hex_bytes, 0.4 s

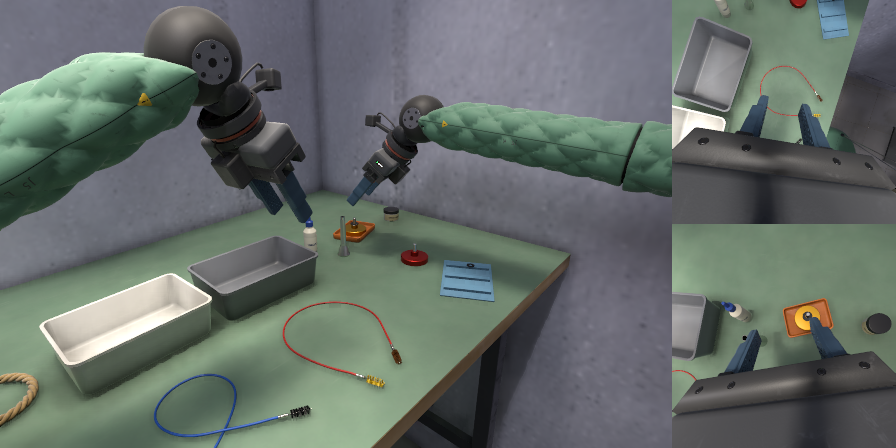R 46 268 864, -55 78 30, 48 0 88, 69. L -69 172 506, 31 87 39, 77 0 -63, 43. Camera 387, -1 36 93, 100 4 0

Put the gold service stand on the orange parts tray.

7FC72F6FD7FC75380C5FC8007FF8018008008009B0
